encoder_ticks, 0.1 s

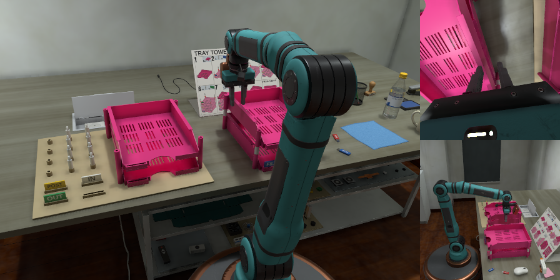R joints 16 -13 114 -4 78 -3, 500 -139 190, -1 -6 -100, 20 98 -6, 32. Camera -483 514 734, 75 -41 -52, -46 -89 4
2228,1902,3349,2007,2939,2011,32

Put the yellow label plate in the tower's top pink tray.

2132,1884,3347,2016,2966,2207,32
